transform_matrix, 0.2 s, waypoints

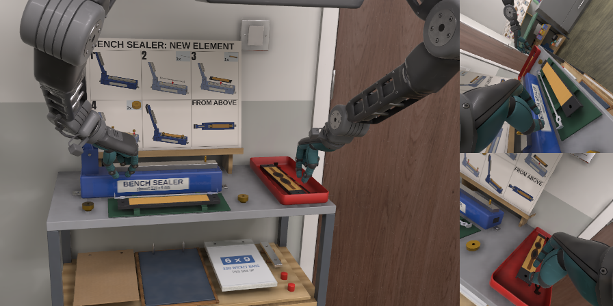R 162 -163 62, 13 12 -98, 98 10 14, 4, tips 15 33 124, 15 61 126, 7 44 72, -10 40 65. L 189 292 78, 46 -2 -89, -9 99 -6, 5, tips 15 -33 124, 15 -61 126, 7 -43 74, -10 -41 66. Base. Camera -1015 331 504, 93 -23 -29, -23 -97 4
right matrix: -0.115 0.985 0.129 0.162 0.987 0.099 0.125 -0.163 0.110 0.142 -0.984 0.062; gripper: 0.004; thumb: 0.015 0.033 0.124; index: 0.015 0.061 0.126; middle: 0.007 0.044 0.072; ring: -0.010 0.040 0.065
left matrix: -0.883 -0.086 0.462 0.189 -0.105 0.994 -0.016 0.292 -0.458 -0.062 -0.887 0.078; gripper: 0.005; thumb: 0.015 -0.033 0.124; index: 0.015 -0.061 0.126; middle: 0.007 -0.043 0.074; ring: -0.010 -0.041 0.066
base: 0.000 0.000 0.000

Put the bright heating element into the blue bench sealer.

right matrix: -0.279 0.952 0.129 0.166 0.957 0.264 0.117 -0.135 0.077 0.156 -0.985 0.068; middle: 0.007 0.044 0.074; ring: -0.010 0.040 0.066
left matrix: -0.871 -0.084 0.483 0.188 -0.104 0.994 -0.015 0.294 -0.479 -0.063 -0.875 0.075; thumb: 0.015 -0.032 0.125; middle: 0.007 -0.044 0.074; ring: -0.010 -0.041 0.067
